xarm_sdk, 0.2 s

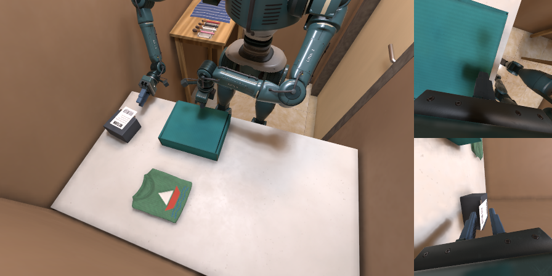R 451 -401 95, 97 10 -21, 19 17 97, 28. L 350 -105 121, 3 -15 -99, -98 -18 0, 0. Base. Camera 835 209 832, -42 -26 -87, -47 88 -4
right.set_servo_cartesian([450.7, -400.5, 94.5, 102.2, 8.3, 97.6])
right.set_gripper_position(217)
left.set_servo_cartesian([350.1, -105.2, 121.3, 179.9, -8.7, -79.4])
left.set_gripper_position(0)
base.move(0.0, 0.0, 0.0)

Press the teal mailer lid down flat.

right.set_servo_cartesian([450.7, -415.4, 89.1, 100.2, 3.6, 92.0])
right.set_gripper_position(205)
left.set_servo_cartesian([352.0, -108.7, 116.9, 179.5, -8.1, -80.6])
base.move(0.0, 0.2, 0.0)
